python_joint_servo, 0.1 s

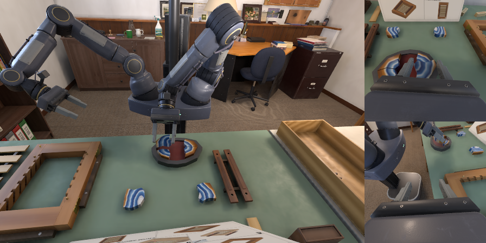R joints 60 36 35 87 8 86 53, 395 -318 919, -13 82 -55, 99 16 1, 72. L joints -15 49 24 131 56 -71 141, 452 45 865, 81 8 -58, 10 -100 0, 61. Torso joints 458. Base. Camera 930 161 1308, -81 -8 -59, -13 99 4
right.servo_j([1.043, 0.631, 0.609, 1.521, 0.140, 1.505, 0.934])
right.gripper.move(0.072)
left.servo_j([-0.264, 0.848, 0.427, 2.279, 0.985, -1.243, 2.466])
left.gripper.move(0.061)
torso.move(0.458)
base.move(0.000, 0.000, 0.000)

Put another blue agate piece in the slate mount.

left.servo_j([-0.261, 0.856, 0.423, 2.278, 0.975, -1.245, 2.471])
left.gripper.move(0.051)
